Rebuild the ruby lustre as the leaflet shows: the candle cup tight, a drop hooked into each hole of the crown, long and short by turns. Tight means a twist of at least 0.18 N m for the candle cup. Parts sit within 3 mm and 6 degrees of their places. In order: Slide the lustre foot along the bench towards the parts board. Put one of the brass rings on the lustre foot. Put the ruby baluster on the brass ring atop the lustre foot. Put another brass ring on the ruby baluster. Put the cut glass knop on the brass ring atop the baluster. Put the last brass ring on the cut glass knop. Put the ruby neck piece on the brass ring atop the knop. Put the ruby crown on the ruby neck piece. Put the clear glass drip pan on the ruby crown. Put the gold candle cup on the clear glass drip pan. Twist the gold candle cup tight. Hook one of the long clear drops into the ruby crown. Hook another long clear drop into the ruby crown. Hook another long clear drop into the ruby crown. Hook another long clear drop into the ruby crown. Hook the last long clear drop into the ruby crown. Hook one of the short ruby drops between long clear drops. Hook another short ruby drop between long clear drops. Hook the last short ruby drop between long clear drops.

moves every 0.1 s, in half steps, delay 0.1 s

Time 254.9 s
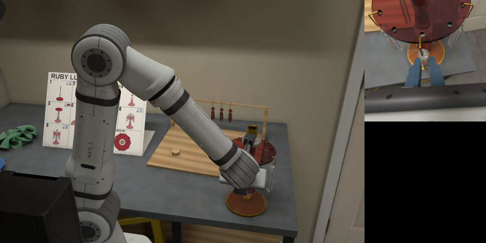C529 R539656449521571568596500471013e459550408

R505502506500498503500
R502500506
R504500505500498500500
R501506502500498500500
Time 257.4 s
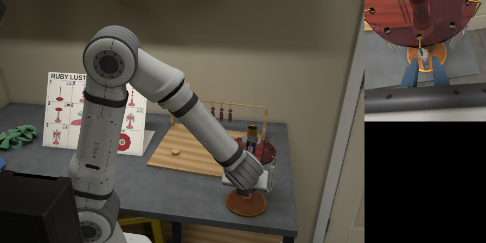C529 R540659450518572567596501473023e461550408

R466470471490496503500
R449482488483492504500
R430494503475490508503
R410502517468486508500
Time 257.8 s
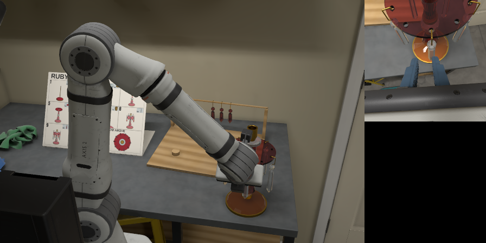C529 R531653446514578561597501476023e448549409

R398506527461484509500
R402506548461486506496
R420504576467490504500
R453504606480494504500
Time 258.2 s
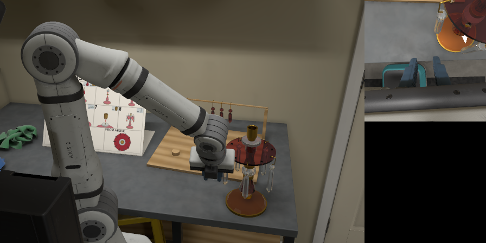C529 R514654452505591542599501485026e434549407

R485506629494500502500
R510506640503504500500
R521506644507506499500
R525506646510506500500
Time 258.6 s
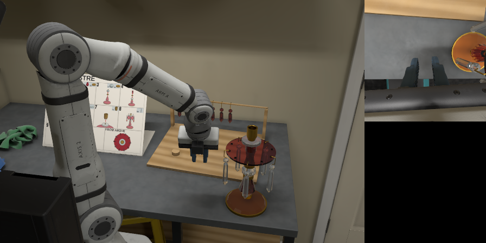C529 R509655480505594534599500485022e444549411

R527506646511506501500
R526506645510508500500
R526506645512508498500
R527508646512508498500
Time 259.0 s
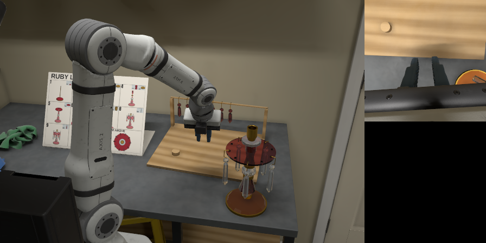C529 R514656510507592538598500480022e457551427

R529508645510508500500
R529508645509508498500
R528506643510506497500
R527506639510506497500
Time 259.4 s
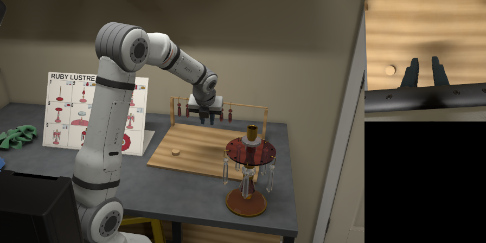C529 R520657540511590543597500475022e466559446

R525508630509506498500
R520508606507506499500
R514506574507504499500
R510502541
